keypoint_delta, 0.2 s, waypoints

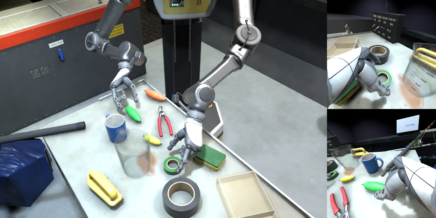R -183 736 880, 41 70 -58, -82 0 -58, 35, tips 13 16 134, 16 85 135, 7 47 80, -11 43 71. L 0 743 588, -59 79 -18, -29 0 96, 59, tips 10 0 134, 16 -103 136, 7 -47 80, -11 -43 71. Camera 796, -3 66 75, 100 5 0

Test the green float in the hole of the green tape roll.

R500520500495500497504500503t501505500i500495500m500500500r500500499 L500519499500501496498501505t501497500i500504500m500500500r500500500
